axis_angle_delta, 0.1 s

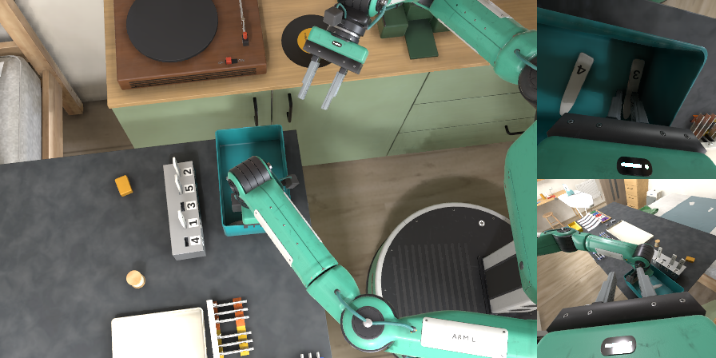R 539 -238 358, 43 76 -49, 87 -49 -1, 38. L 668 -102 20, 0 13 -99, -6 99 13, 16. Camera 644 269 1338, -1 -33 -94, -100 4 0

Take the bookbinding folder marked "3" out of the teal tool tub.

right position: 0.1 0.0 0.0; rotation: 0.23 0.96 0.14 0.1
left position: 0.0 -0.5 -0.6; rotation: -0.66 0.67 0.35 0.2; gripper: 1.6
